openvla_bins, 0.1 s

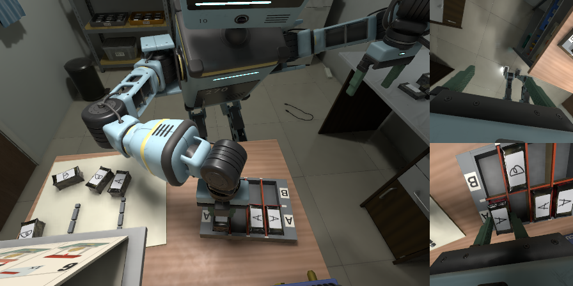R 17 175 542, 0 65 76, 100 5 -4, 38. L 433 -158 593, 0 65 76, -96 22 -19, 110. Base. Camera 595, 0 -65 -76

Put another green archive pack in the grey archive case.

128 130 131 128 128 128 85 128 128 128 128 128 128 255 128 128 128
